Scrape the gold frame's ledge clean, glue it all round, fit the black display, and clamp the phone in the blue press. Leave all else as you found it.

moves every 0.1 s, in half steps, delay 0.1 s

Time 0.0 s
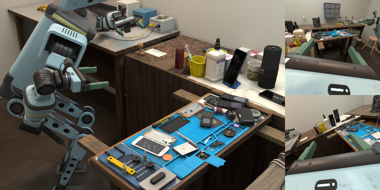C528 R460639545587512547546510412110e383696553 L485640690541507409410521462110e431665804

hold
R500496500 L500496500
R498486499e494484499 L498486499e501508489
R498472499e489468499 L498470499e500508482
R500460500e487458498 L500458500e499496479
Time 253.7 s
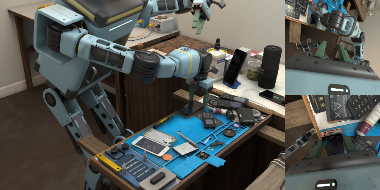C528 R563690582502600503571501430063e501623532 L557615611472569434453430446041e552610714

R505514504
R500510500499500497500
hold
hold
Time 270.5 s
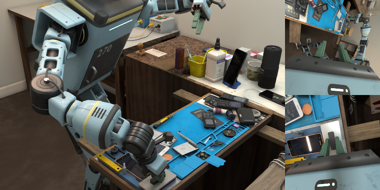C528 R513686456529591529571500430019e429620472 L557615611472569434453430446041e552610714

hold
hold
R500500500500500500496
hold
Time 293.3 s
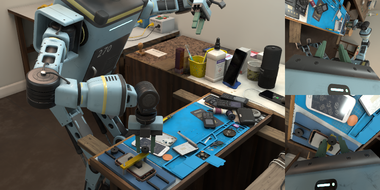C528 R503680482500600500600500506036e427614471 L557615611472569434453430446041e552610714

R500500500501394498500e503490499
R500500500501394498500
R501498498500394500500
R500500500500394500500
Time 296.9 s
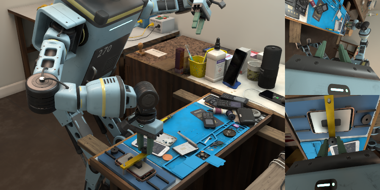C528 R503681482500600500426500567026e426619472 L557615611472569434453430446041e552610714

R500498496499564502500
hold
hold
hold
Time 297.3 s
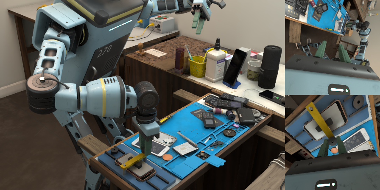C528 R503681482500600500456500590026e427619472 L557615611472569434453430446041e552610714

R500498496500456500510
R500498496500412500500
R501498498500394500500e501490498
R501500503500394500500
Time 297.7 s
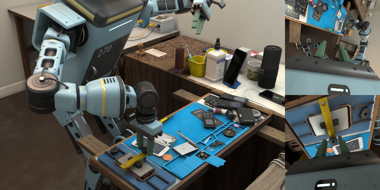C528 R502680482500600500424500565036e426619472 L557615611472569434453430446041e552610714

R500500500500394500500
R500500500500394500500
R500500500501396498500
R499500502503394499500e501492498
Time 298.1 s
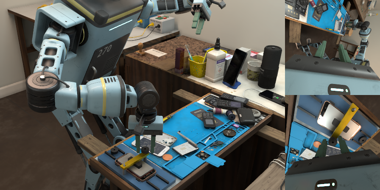C528 R503680482500600500400500493036e427618472 L557615611472569434453430446041e552610714

R500500500502394501500
R501500498500394500500
R500500500500394500500
R499500502501396498500
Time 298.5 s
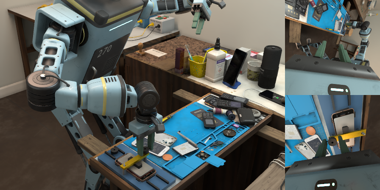C528 R503680482500600500434500425036e427616471 L557615611472569434453430446041e552610714

R499500502501394498500e501488498
R498500499500394500500
R501498498500394500500
R500500500502396501500
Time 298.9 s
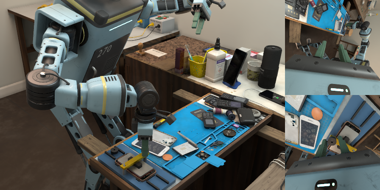C528 R502680482500600500507500400036e427615471 L557615611472569434453430446041e552610714

R500500500503394499500
R500500500501394498500
R500500500501396498500
R500500500500396500500e503492499
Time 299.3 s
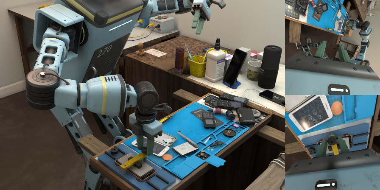C528 R503680482500600500575500434036e427615471 L557615611472569434453430446041e552610714

R500500500500394500500
R500500500500394500500
R500502500500394500500
R500500500502396501500
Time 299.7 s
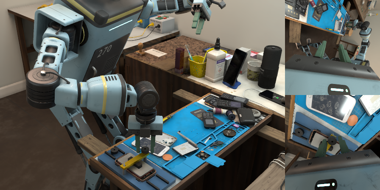C528 R503680482500600500600500506036e427614471 L557615611472569434453430446041e552610714

R500500500502394501500e501492498
R500500500501394498500
R500500500501396498500
R500498500500396500500
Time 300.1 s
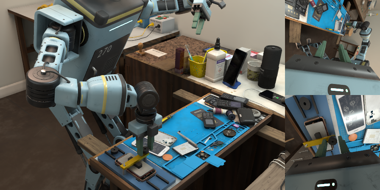C528 R503680482500600500567500575036e427613471 L557615611472569434453430446041e552610714

R500500500500394500500
R500500500500408500487e504492500
R500500500500480500500
R501498498500560500500
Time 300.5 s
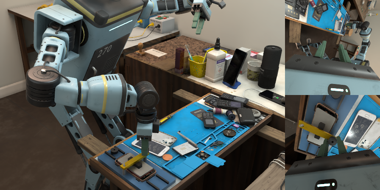C528 R503681482500600500506500600026e427612471 L557615611472569434453430446041e552610714

R501498498500600500500
R501498498499606502496
R501498498499606502500
R501498498497606501500e500498500
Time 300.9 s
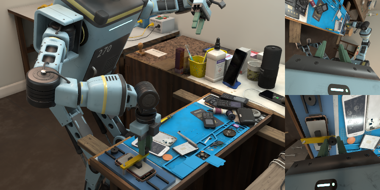C528 R503681482500600500569500573026e427613471 L557615611472569434453430446041e552610714

R501498498497606501500
R501498498497606501500
R501498498499606502500
R501498498499606502500
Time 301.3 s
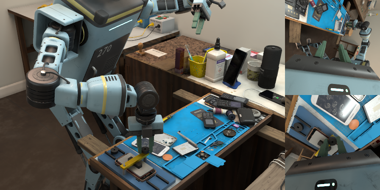C528 R502681482500600500600500503026e427614471 L557615611472569434453430446041e552609714

R501498498497606501500e500500500
R501498498497606501500
R501498498499606502500
R501498498499606502500
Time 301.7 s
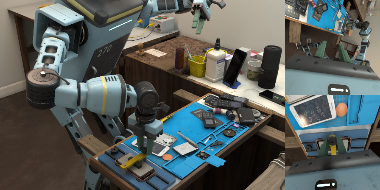C528 R502681482500600500573500432026e427614471 L557615611472569434453430446041e552609714

R501498498499606502500
R501498498498606499500e498498499
R501498498498606499500
R501498498497606501500
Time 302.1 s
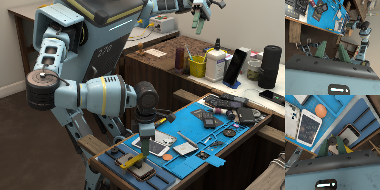C528 R502681482500600500503500400026e427615471 L557615611472569434453430446041e552610714

R501498498499606502500
R501498498499606502500
R501498498497604501500e500502500
R502498496497604501500
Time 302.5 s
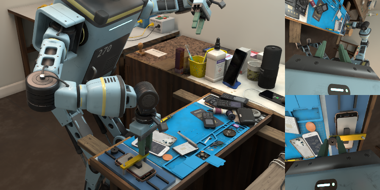C528 R502681482500600501432500427026e427617471 L557615611472569434453430446041e552610714

R502498496499606502500
R502498496499606502500e500500500
R501498498497606501500
R501498498497606501500
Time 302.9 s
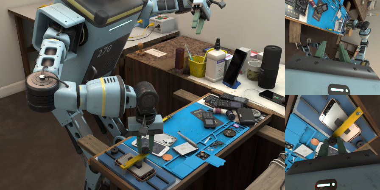C528 R502681482500600501400500495026e426617472 L557615611472569434453430446041e552610714

R501498498499606502500
R501498498499606502500
R501498498499606502500e504500500
R501498498499600502500
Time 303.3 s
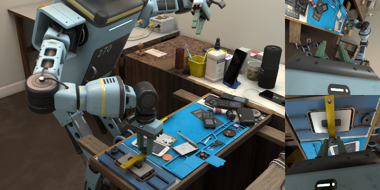C528 R502681482500600500426500567026e426619472 L557615611472569434453430446041e552610714

R501498498499562502500
R501498498499524502500
hold
R501498498500500500500
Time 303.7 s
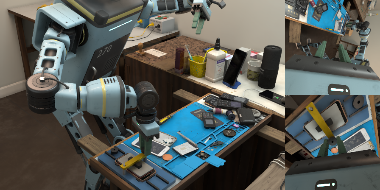C528 R502681482500600500457500590026e427619472 L557615611472569434453430446041e552610714

R501498498500492500510
R501498498500456500500
R500498500500416500500
R500500500500398500500
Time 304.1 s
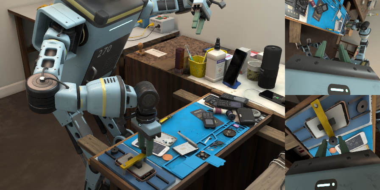C528 R503680482500600500438500579036e427619472 L557615611472569434453430446041e552610714

R500500500502394501500e501492498
R500500500502394501500
R500500500501394498500
R499502502501394498500
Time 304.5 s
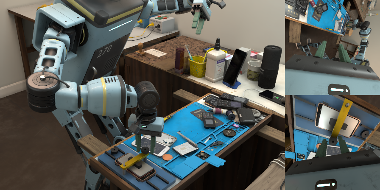C528 R503680482500600500401500512036e427617472 L557615611472569434453430446041e552610714

R498500499500394500500
R500500500500394500500e501490498
R500500500501394498500
R500500500501394498500
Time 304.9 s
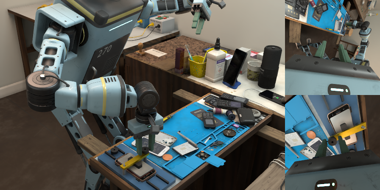C528 R503680482500600500421500439036e427617471 L557615611472569434453430446041e552610714

R500500500500394500500
R500500500500396500500
R500500500500396500500e503492499
R500500500502394501500
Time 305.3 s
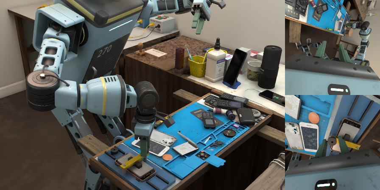C528 R503681482500600500487500401036e427616471 L557615611472569434453430446041e552610714

R500498500502394501500
R500500500501394498500
R500500500501394498500
R500500500500394500500e501492498
